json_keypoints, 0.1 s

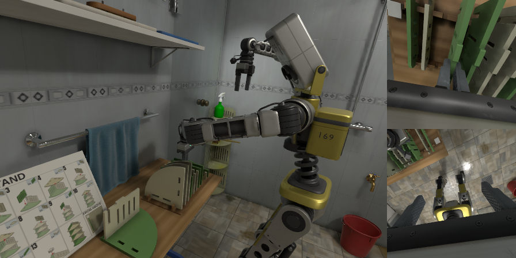R 348 -77 520, 0 0 -100, 0 -100 0, 110. L 512 140 113, 0 0 -100, -22 97 0, 7. Base. Camera -108 928 602, 57 -77 -28, -79 -61 8
{"right": {"points": [347.9, -77.4, 640.5, 347.9, -12.4, 520.5, 348.0, -142.4, 520.4]}, "left": {"points": [512.3, 139.9, 232.6, 509.1, 153.0, 112.6, 515.2, 126.5, 112.6]}, "base": [0.0, 0.0, 0.000]}

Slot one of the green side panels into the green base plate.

{"right": {"points": [348.2, -77.4, 640.6, 348.2, -12.3, 520.6, 348.2, -142.3, 520.5]}, "left": {"points": [512.3, 139.9, 238.6, 509.9, 149.6, 118.6, 514.4, 129.9, 118.6]}}
